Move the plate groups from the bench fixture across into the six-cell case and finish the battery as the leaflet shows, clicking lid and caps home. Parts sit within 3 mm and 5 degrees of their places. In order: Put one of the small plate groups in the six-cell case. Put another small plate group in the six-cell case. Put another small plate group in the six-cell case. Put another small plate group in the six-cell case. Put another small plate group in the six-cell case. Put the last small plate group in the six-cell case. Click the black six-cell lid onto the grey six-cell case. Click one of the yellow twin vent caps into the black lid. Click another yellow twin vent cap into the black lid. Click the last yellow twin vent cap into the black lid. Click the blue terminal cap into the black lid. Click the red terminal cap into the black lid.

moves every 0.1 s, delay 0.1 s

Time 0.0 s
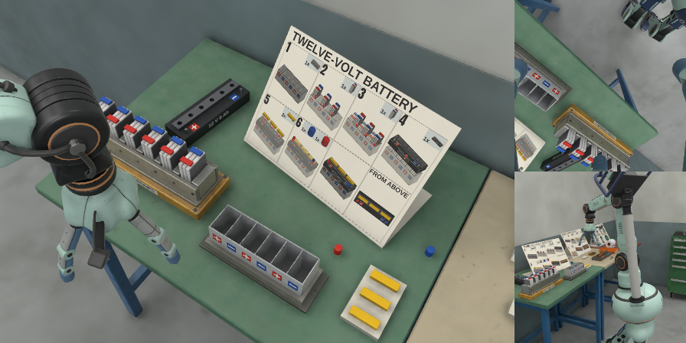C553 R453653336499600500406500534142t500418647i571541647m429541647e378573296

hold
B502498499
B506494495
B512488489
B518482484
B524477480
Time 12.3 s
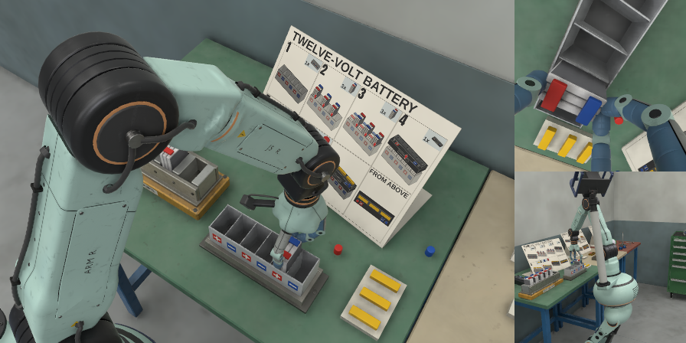C553 R520708365500600500557500582035t500439646i506505644m494505644e469583334

R499503499t500533497i478486481m522486481
hold
hold
Rt500506501i496496496m505495495
Rt500491500i507503500m493503500
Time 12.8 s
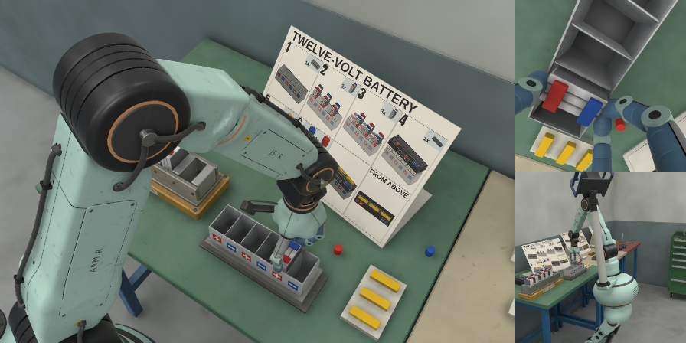C553 R520710364500600500557500582035t500440646i505506644m494506644e469583334

Rt500489500
R500502500t500488498i507503499m493503499
Rt500490499i507503499m493503499
Rt500495500i510505501m490505501
Rt500499501i509504503m491504503
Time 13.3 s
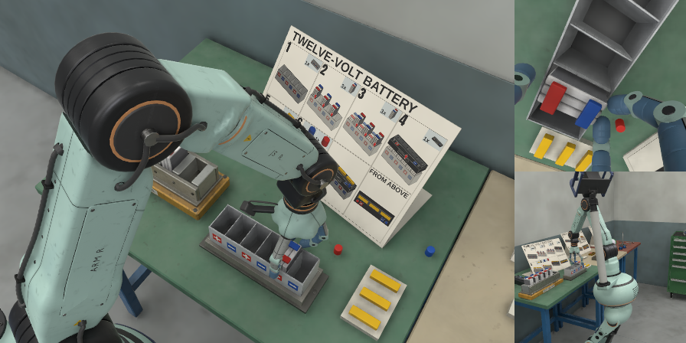C553 R520710364500600500557500582060t500424645i515511643m484511643e469583334

Rt500498501i506502503m494502503
hold
Rt500497500i501500501m500500501
Rt500497500
Ri500499501
R500498500
R500487500
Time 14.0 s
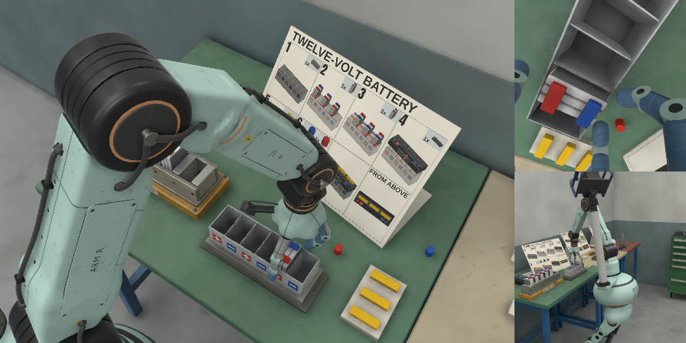C553 R520710364500600500557500582071t500420646i522513646m478513646e469583334

R498475502
R487470512
R474470525
R463479536
R456487543
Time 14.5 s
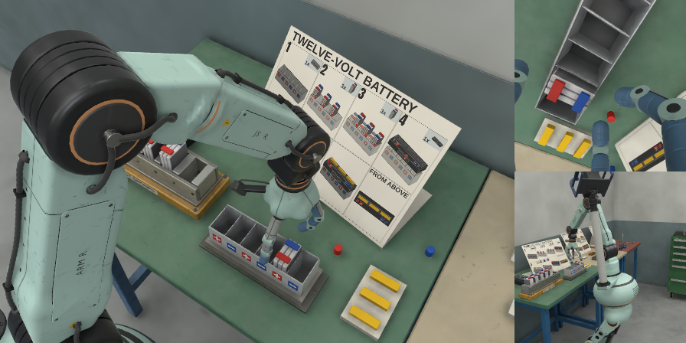C553 R514698370500600500557500582071t500419646i522512647m479513646e461579331

R454492546
R453493546
R453493546
R453493546
R453495545
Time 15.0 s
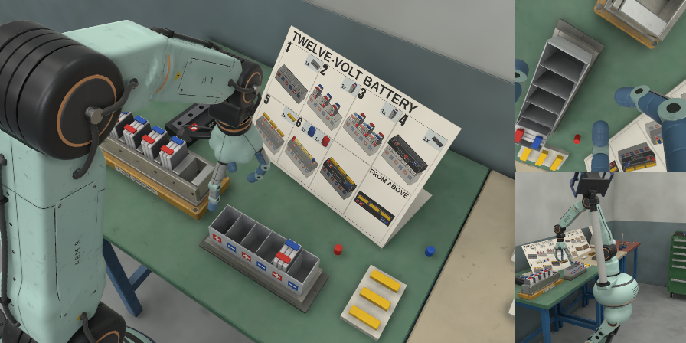C553 R490692394501600499557500582071t500419646i522512647m479513646e453578334

R454497545
R457501542
R461505538
R469507530501501501500
R480506520
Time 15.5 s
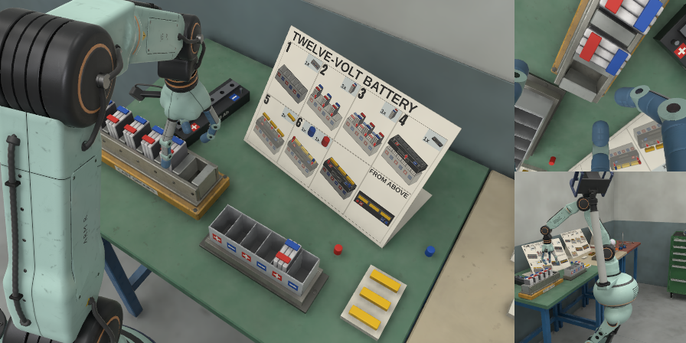C553 R466691417501600499557501582071t500419646i522512647m479513646e450582346

R490504510
hold
hold
hold
R501510500500499500500
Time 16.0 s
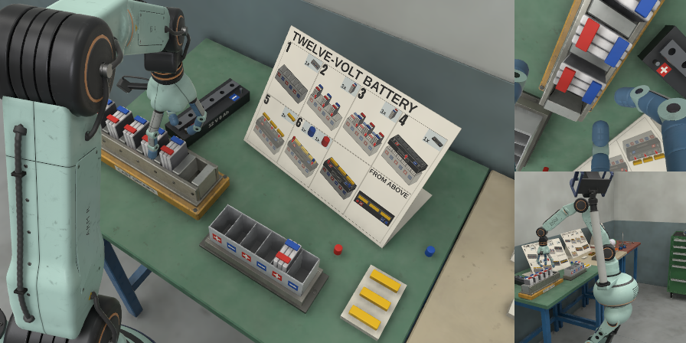C553 R461693422500600500558500582071t500419646i522512647m479513646e449584350

R501519500
R501522500
R500518500
R500511500501499501500
hold
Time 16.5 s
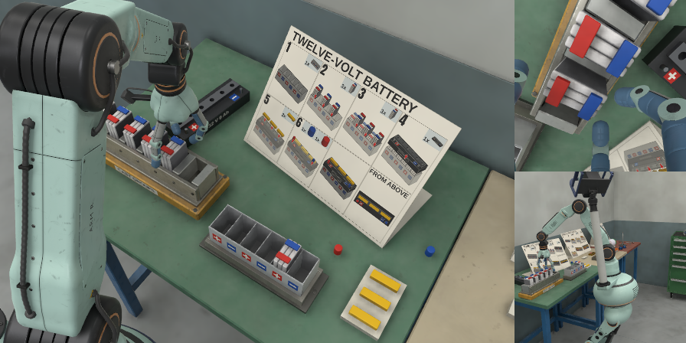C553 R461702422500600499557501582071t500419646i522512647m479513646e450587354

R500500499500500500500
hold
hold
Rt500510501i494497500m504497501
Rt500524501i489494500m509494501
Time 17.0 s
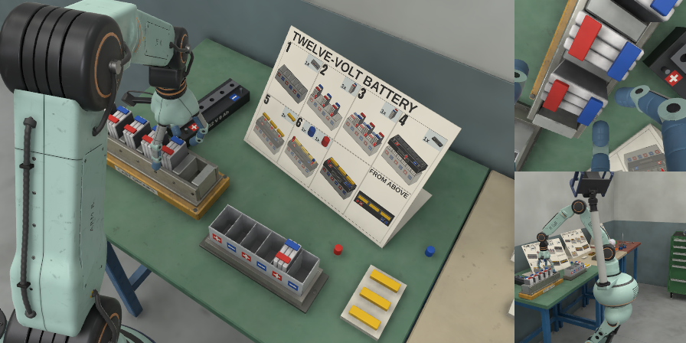C553 R461702422500600500557500582071t500419646i522512647m479513646e450587354

Rt500523500i489494500m510494500
Rt500519499i495497499m506497499
Rt500502499i495497499m503498499
Rt500512499i488491492m511492493
Rt500523499i477484484m522485485
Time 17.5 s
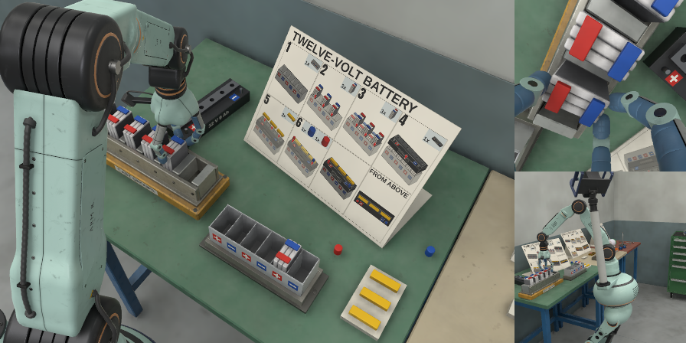C553 R461702422500600500557500582044t500440646i512509647m487509647e450587354

Rt500533496i473481477m527482478
R500497500i480482482m520483483
R500487500t500533495
R500474500t500531496
R500461500i482481483m518482484
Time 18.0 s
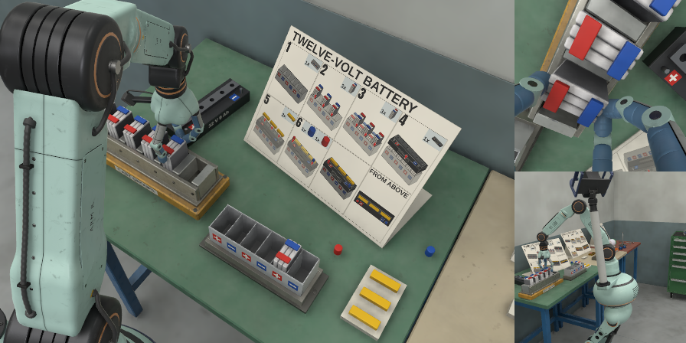C553 R461699422500600500557500582035t500441646i505507644m494507644e450585352

R503454497
R514460485
R527474471
R536488460i483480483m517481484
R541498455
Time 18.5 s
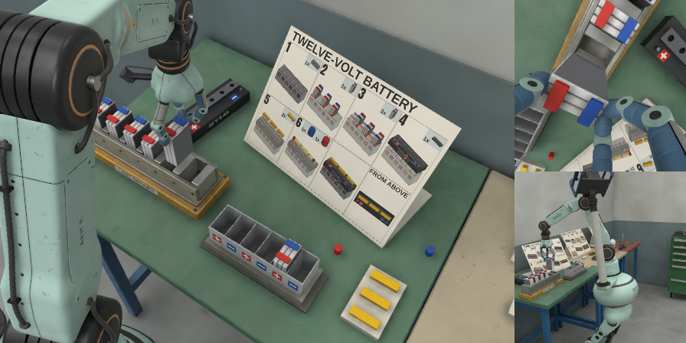C553 R469681414499600501557500582035t500441646i505507644m494507644e449578337

R542502454499500499500
R542502454i484480483m516481485
R542502454
R543502453
R539503457i485479484m515481486
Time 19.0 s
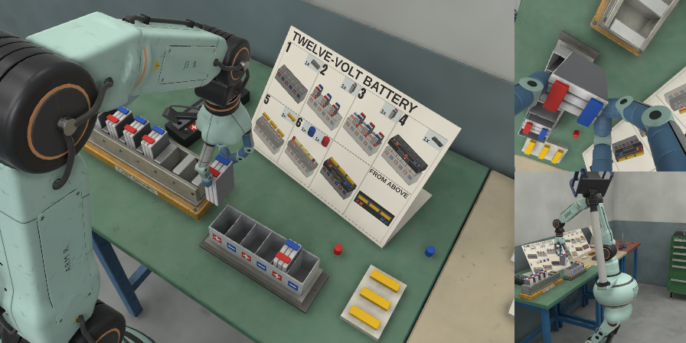C553 R492682388500600501557499582035t500441646i505506644m494506644e449575325

R535505462
R522510476
R511513488i486479484m513481486
R504509496
R501503499
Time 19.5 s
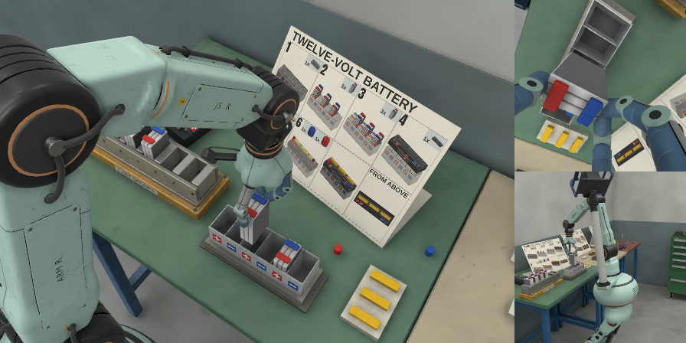C553 R504687374500600501557500582035t500441646i505506644m494506644e452576325

hold
Ri487479485m512481487
R500500500
R500506501499501501500
R500514501t500531496i488478486m511480488
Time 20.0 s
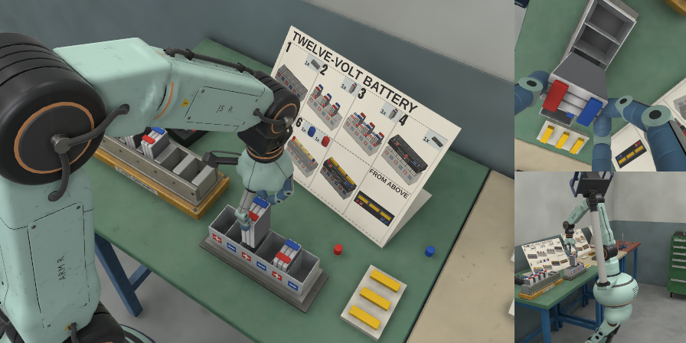C553 R505689374500600500557500582035t500440646i505506644m494506644e452576325

R500520501
R500524500
R500528500i489479486m509481488
R500531500
R500528500
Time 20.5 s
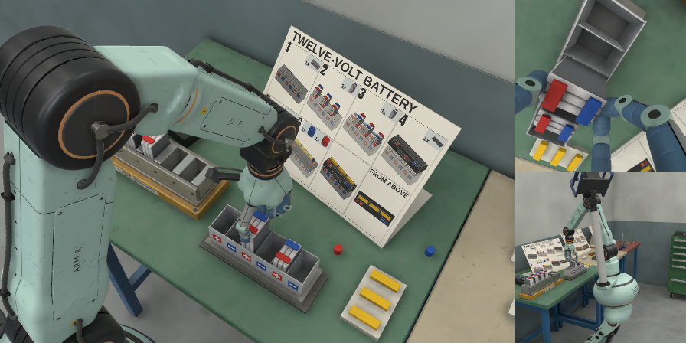C553 R505704375500600500557501582035t500439646i506505644m494505644e460579333

R500521499i490479487m508481489
R500510499
R499502499
R499500500
hold
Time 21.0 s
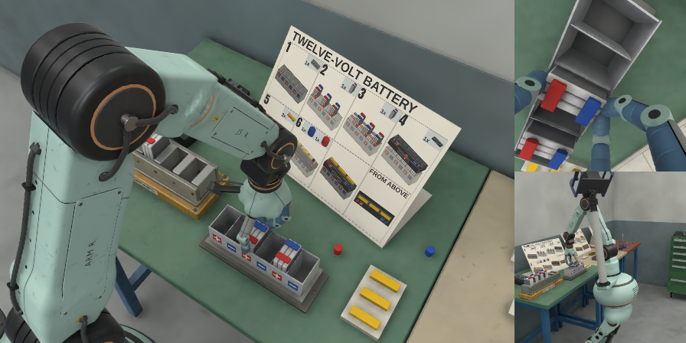C553 R505710374500600500557500582035t500439646i506505644m494505644e463581336

Rt500507501i502497498m498498498
Rt500492500i506504500m494504500
Rt500491500m494504500
Rt500489499i507503499m493503499
R500501500t500492499i507503499m493503499
Rt500496501i510505502m490505502
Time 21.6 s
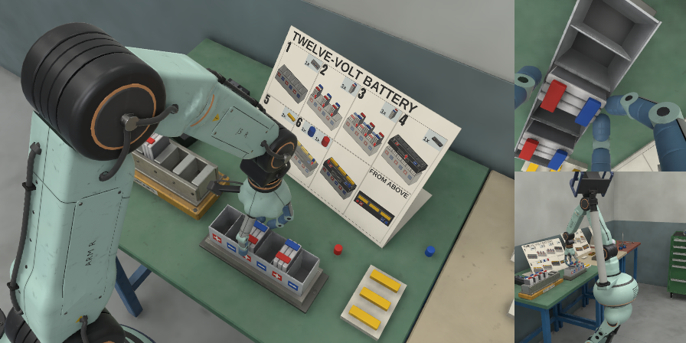C553 R505710374499600499557501582052t500428646i512508643m487508643e463581336

Rt500498501i509504503m493504503
Rt500498501i506502503m496502503
Rt500496500
Rt500495500
Ri500500501m500500501
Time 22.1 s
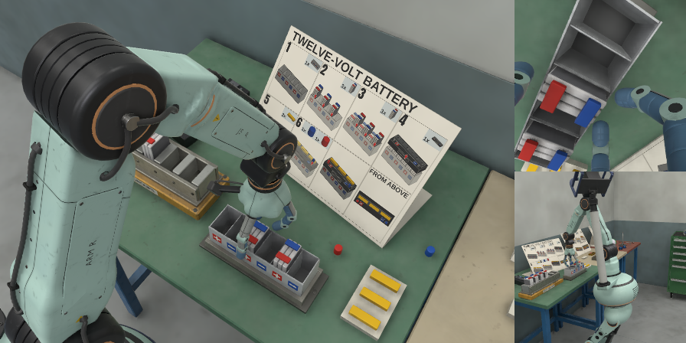C553 R505710374499600499557501582069t500422646i522512646m479513646e463581336

hold
hold
R500488500
R498476501
R489469510
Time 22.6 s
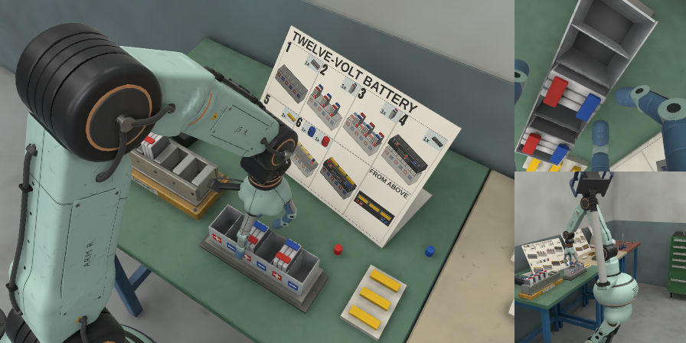C553 R504705375500600499557501582071t500419646i522512647m479513647e460580334

R478469522
R467478534
R459488542500500500500
R456492545
R456493544
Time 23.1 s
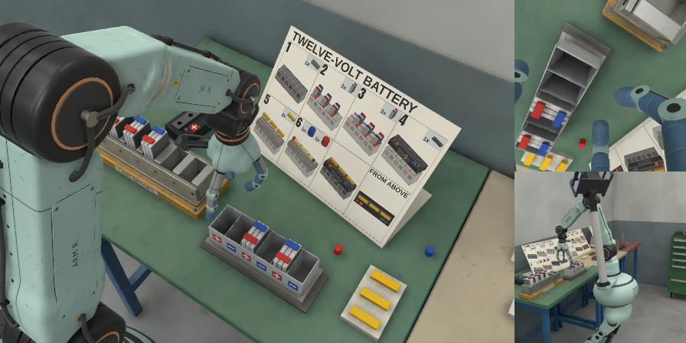C553 R486694393501600499557500582071t500419646i522512647m479513647e453578334

R456493543
R457493544
R456494545
R457497543
R459502541
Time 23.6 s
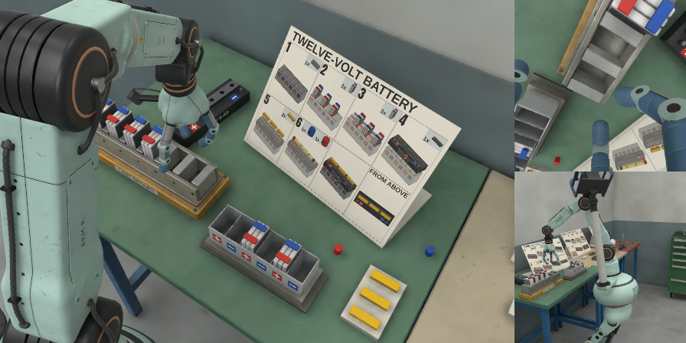C553 R465691414501600499557501582071t500419646i522512647m479513647e450581342

R464506536
R472507528
R482506519501501501500
R491503510
hold
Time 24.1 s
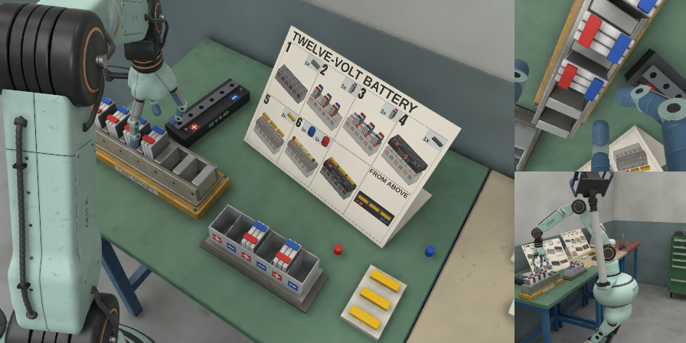C553 R451693430500600499558501581071t500419646i522512647m479513647e446586355

R500501500
hold
hold
hold
R500509499500499500500
R500519499500498500500
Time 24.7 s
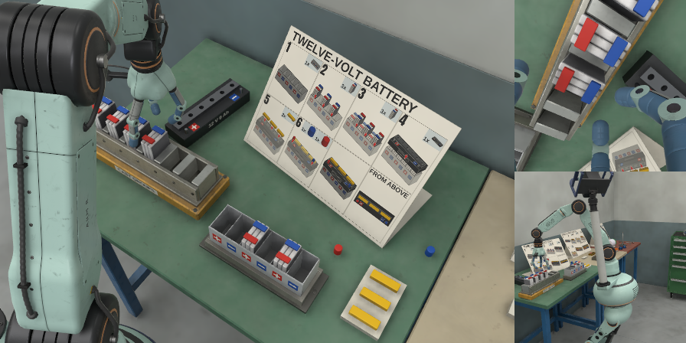C553 R450693430500600500558500581071t500419646i522512647m479513647e446587356

R500522500
R500518500
R500511500
R500504500501500500500
hold
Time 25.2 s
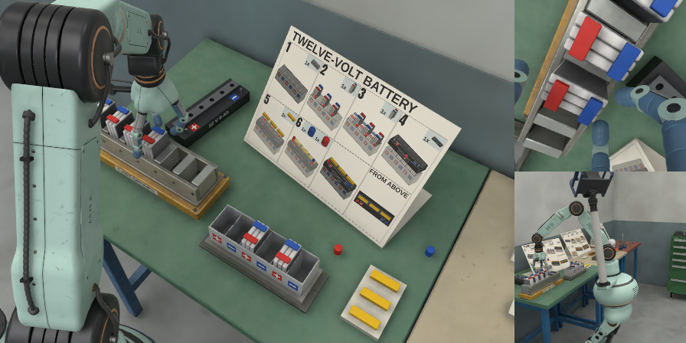C553 R450702430500600500557500582071t500419646i522512647m479513647e447589359

hold
Rt500510501i494497500m505497500
Rt500523500i489494500m510494500
Rt500522500i489494500m511493500
Rt500519499i494497499m505497499
